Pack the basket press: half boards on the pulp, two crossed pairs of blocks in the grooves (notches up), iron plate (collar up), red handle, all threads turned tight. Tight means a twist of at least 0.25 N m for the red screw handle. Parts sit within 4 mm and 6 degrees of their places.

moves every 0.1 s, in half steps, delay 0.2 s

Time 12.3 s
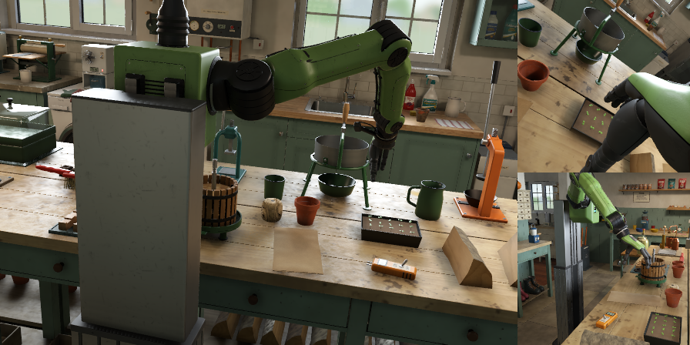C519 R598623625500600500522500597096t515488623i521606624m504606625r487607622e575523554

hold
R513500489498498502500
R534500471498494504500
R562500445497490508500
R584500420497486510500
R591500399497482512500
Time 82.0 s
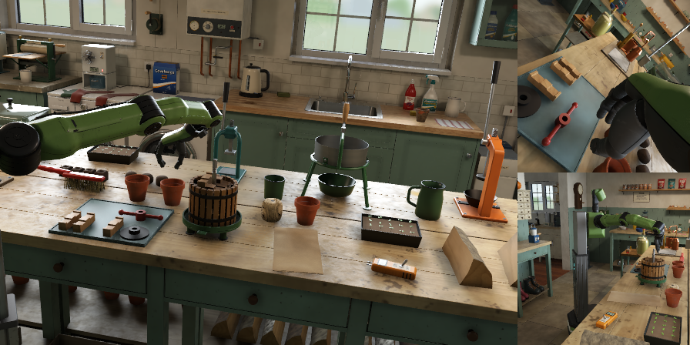C519 R437640660490599513401489506031t515524624i523569625m506570625r490540566e429585598

R498512500e500512500
R500516500e500518500
hold
R500500500
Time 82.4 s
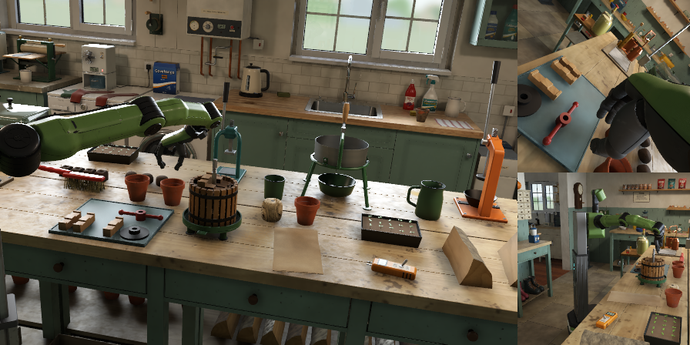C519 R437641660490599513401489506031t515524624i523569625m506570625r490540566e429586598

hold
hold
hold
R478512498494498504500
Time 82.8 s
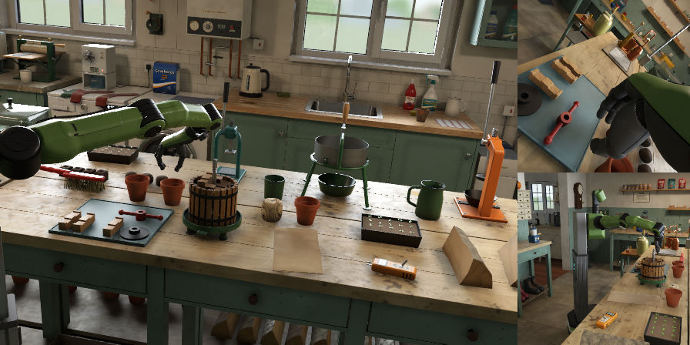C519 R437642660489599513401489506031t515524624i523569625m506570625r490540566e429587598

R451524493489494509500
R421538490483492511500
R399548485479492512500
R384554478479492512500
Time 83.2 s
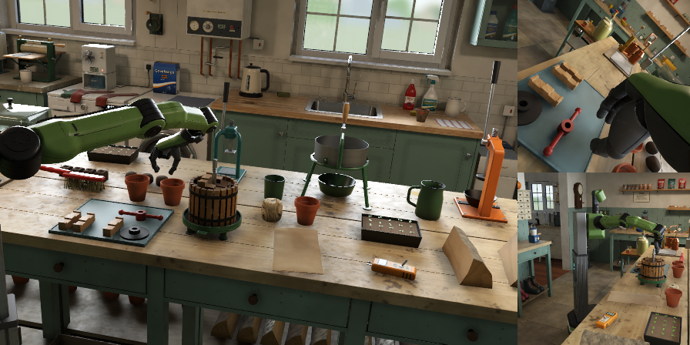C519 R432644660486599509401486504031t515524624i523569625m506570625r490540566e429587598

R382554474483492509500
R380552471484494507500
R379550467488496503500
R379548463492498501500
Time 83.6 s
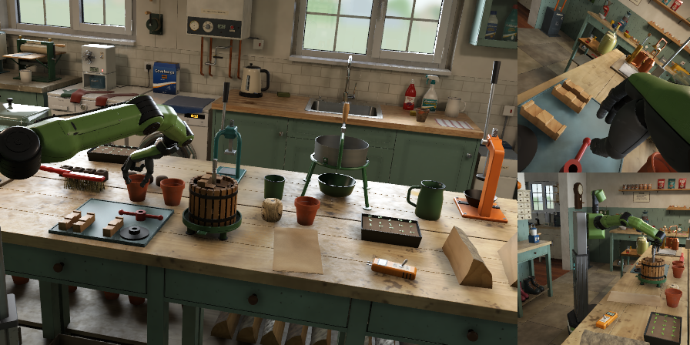C519 R407657654479597492402479501031t515524624i523569625m506570625r490540566e428585599

R379546459496502498500
R378544455500504494500
R382540452503506492500
R396534451507506491500
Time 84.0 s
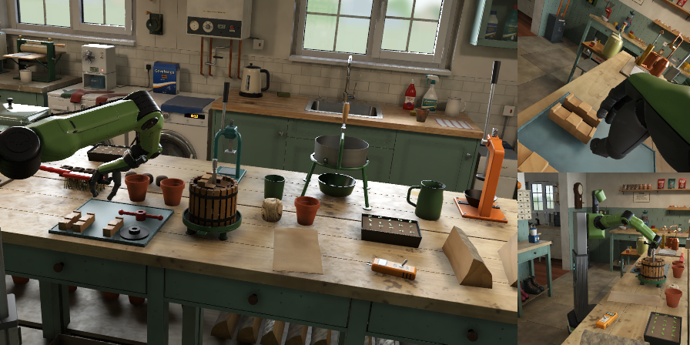C519 R382667646479597486402479501031t515524624i523569625m506570625r490540566e426582600

R414528454509506491500
R441520466509506491500
R464512477
R483504489504502498500
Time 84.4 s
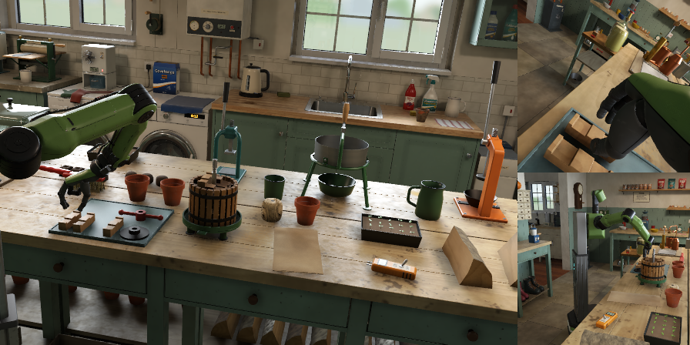C519 R363673637485598490401485504031t515524624i523569625m506570625r490540566e422578602

hold
hold
hold
hold
R500510500504504498500
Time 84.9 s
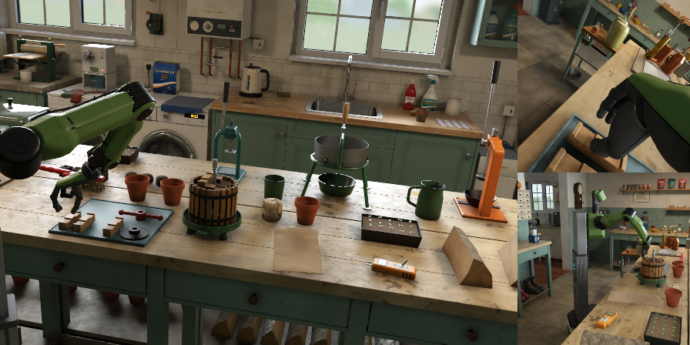C519 R359675634488599494401488505031t515524624i523569625m506570625r490540566e421577603

R500522498510506495500
R500526496512506495500
R500522498512506495500
R500518498510506495500
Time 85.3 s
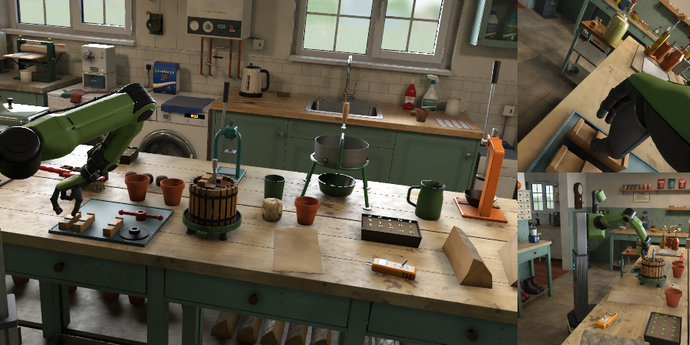C519 R359677634489599497401489507031t515524624i523569625m506570625r490540566e421578602

R498514498510506495500
R498512498510506495500
R498510498508506495500
R500510498508504493500
